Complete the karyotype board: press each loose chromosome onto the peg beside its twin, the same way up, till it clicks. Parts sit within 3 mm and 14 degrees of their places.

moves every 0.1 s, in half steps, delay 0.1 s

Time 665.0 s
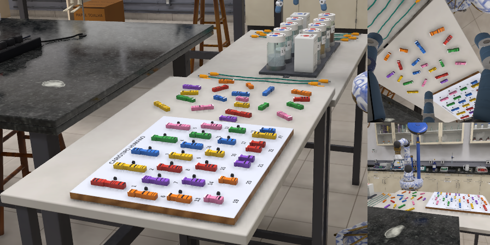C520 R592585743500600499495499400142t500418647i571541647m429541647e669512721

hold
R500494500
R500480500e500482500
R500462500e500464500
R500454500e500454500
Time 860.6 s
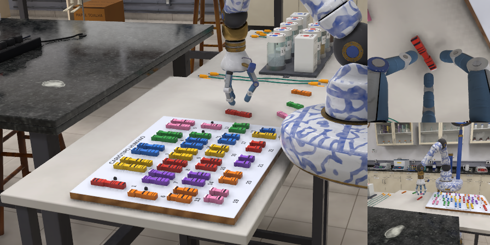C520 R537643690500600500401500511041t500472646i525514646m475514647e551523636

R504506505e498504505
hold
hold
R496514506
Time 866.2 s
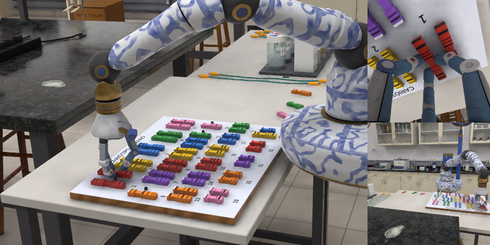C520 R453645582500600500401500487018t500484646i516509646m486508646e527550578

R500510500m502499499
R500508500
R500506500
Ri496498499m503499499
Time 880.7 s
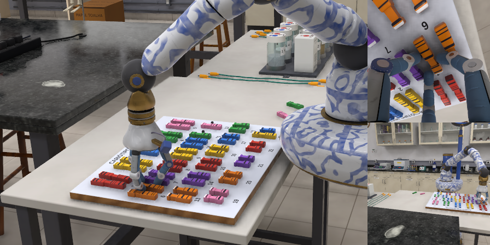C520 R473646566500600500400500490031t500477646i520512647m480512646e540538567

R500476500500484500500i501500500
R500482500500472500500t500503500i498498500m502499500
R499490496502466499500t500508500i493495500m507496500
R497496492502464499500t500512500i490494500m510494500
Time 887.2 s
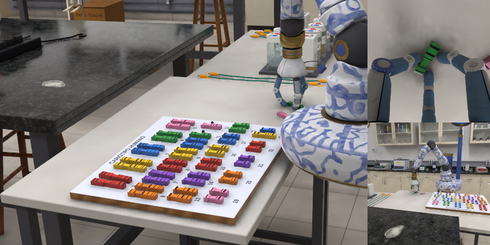C520 R579653702500600500420500440028t500479647i520511646m480511647e573524656

Rt500504500i497498500m504498500
Rt500503501
Rt500503500i497498500m503498500
Ri499499499m501499499
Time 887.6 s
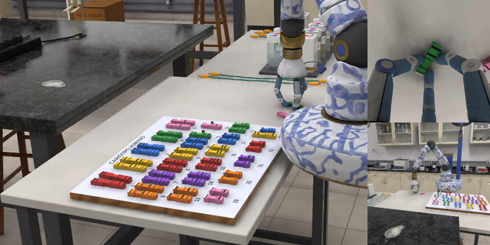C520 R579653702500600500420500440022t500482647i517510646m484510646e573524656

R500498500t500503498i496498498m504497498
R500482500
R497462499t500504499i496498499
R485446488500498500500t500504499
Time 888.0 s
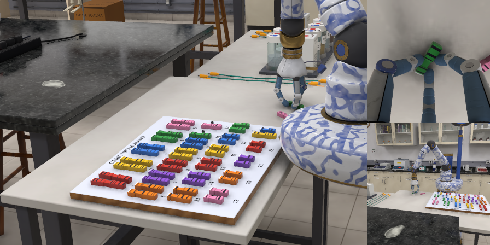C520 R579652702500600500420500440019t500482646i515509645m485509646e573523655

R470444475500494500500
R447454458500488500500i498497499m503497499
R426468442500484500500
R412484434500482500500
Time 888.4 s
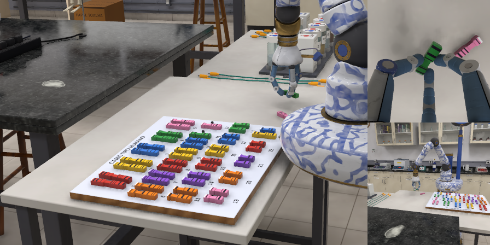C520 R573641697500600501423500437018t500483647i514509646m486509646e573516645

R408494427498482501500e468488448
R405500426498482501500
R405500424498480501500
R405500424500480500500
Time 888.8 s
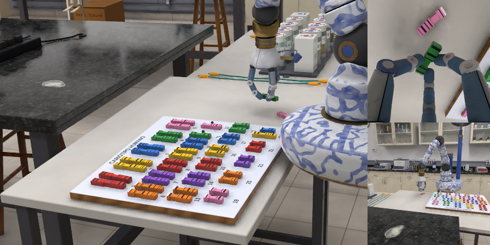C520 R554639682500600500432500427018t500483647i514509646m486509646e567513634

R407500423500480500500
R407500423498480501500
R407500425498480501500
R405500426499482503500
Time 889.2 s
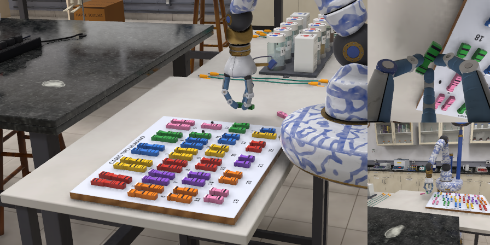C520 R532639664501600500445501417018t500483647i514509646m486509646e560513623

R408502427499482503500
R419506435498484501500
R434510445498486501500e467516474
R452516462501490502500
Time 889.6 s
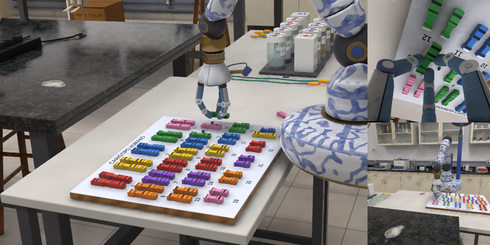C520 R514640650501600500455500411018t500483647i514509646m486509646e553516616

R470518475501494502500
R486512490
R495504498
hold
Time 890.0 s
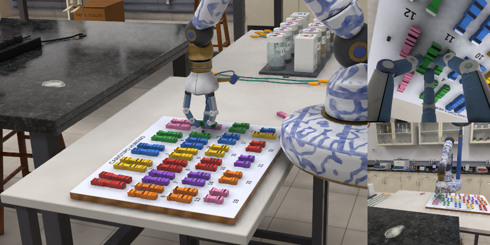C520 R508643646500600500459500409018t500483647i515509646m486509646e550518615

hold
R498506501500498500500
R494514500
R494514500
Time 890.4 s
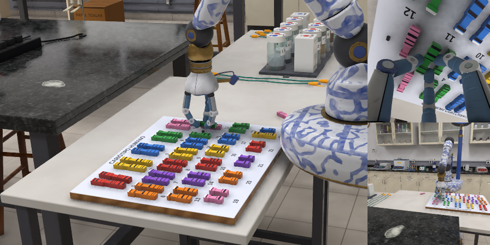C520 R508643646500600500459500409018t500483647i515509646m486509646e549518615

R498510501
R502508499
R502508499
R500508500
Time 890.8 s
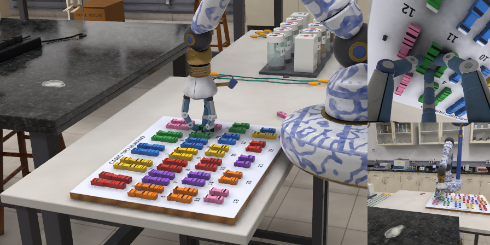C520 R508646645500600500459500409018t500483647i515509646m486509646e547520616

R501508502
hold
hold
hold
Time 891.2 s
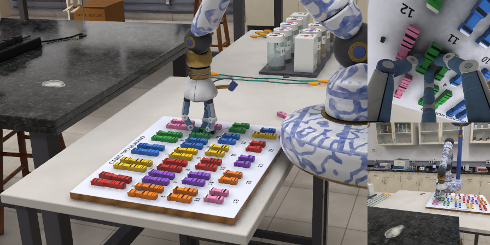C520 R507647646500600500459500409018t500483647i514509646m486509646e547520616

R499498498t500502499i499499499m501499499
R499498496t500501500i500500501m501500500
R499496496t500499500i501500500m499500500
R499494498t500498500i502501500m498501500
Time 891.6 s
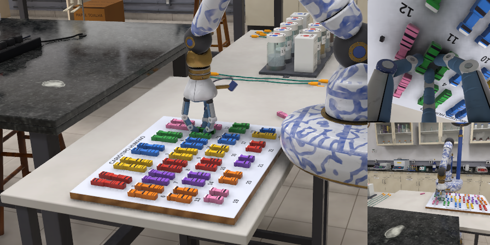C520 R507647645500600500459500409019t500482647i515509646m486509646e547520616

R500486500t500498500i503501500m497501500
R500478500500504500500t500498499i503502500m497502500
R500478500500516500500t500496499i503502500m496502500
R500484500500528500500t500504500i499499501m501498501
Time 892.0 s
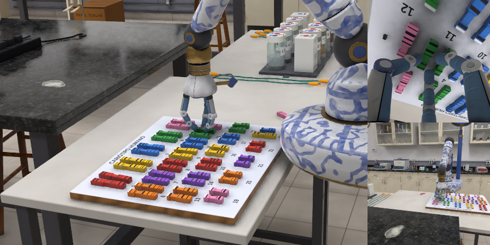C520 R507644645500600500457500410025t500479647i517511646m483511646e548519615

R501492504500534500500t500511501i493495501m507495501
R505498507500534500500t500509500
R505502507500534500500t500509495i487492493m513492493
R505504507500536500500t500503499i498499499m503499499
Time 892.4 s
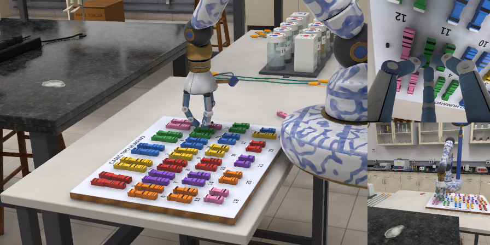C520 R508643646500600500435500424007t500489645i510506646m490506646e548518613

R503506503500536500500t500505498i494497497m506496497
R501508502500534500500t500515492i482490488m519489487
R500512500500522500500t500526482i469482472m531482471
R500516500t500497501i502501501m498501501
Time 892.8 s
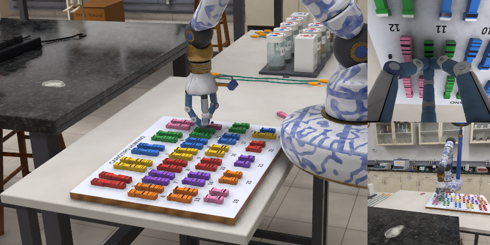C520 R508644647500600500420500440000t500493644i506503643m495503643e547519612

R502518499t500497501m498501501
R500522500t500495503i504502503m496503503
R500526500t500501500i495497498m506497497
R500528500t500511494i483490488m518489487
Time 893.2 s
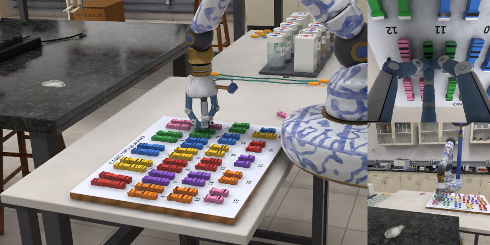C520 R508646647500600500419500442000t500493643i506504643m493504644e546520613

R500530500t500521486i472483475m529483474e484516502
R499526498t500522485i471482473m530482471
R497510499t500515491i478486483m523486481
R497492499t500500501i495496497m505496496
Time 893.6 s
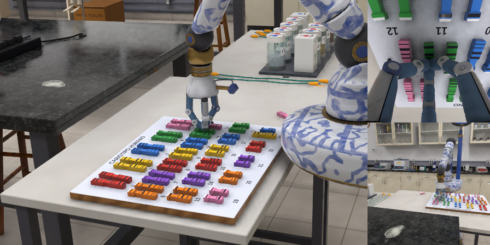C520 R508646647500600500419500442000t500495642i505503642m495503643e545521612

R499470498t500484505i513507504m487507503
R500454500t500478504i519511504m481511503
R500464500
hold
